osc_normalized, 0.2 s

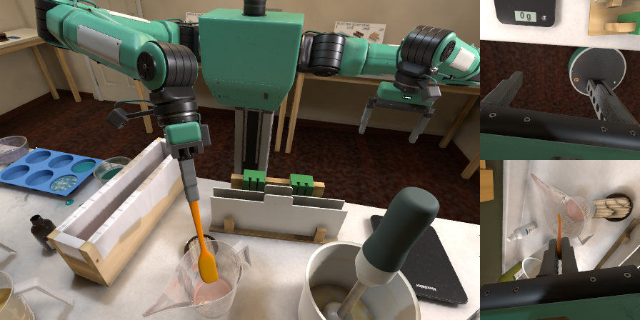R 690 17 270, 39 25 -89, -73 -51 -46, 6. L 348 417 252, 0 0 -100, -10 -99 0, 110. Base. Camera 971 159 582, -77 -16 -61, -22 97 2

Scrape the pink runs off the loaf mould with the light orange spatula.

[-0.002, 0.002, -0.233, 0.000, 0.000, 0.000, 1.00, 0.000, 0.000, 0.000, 0.000, 0.000, 0.000, -1.00, 0.000, 0.000, 0.000]
